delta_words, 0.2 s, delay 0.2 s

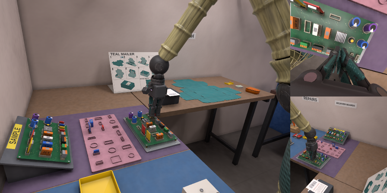R 70 385 777, -1 100 0, -42 0 91, 4. Base. Camera 448, 2 37 93, 100 -6 0

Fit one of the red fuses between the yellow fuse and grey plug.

R right 2 down 5 away 4 tipaway 0 close 4 B500500500
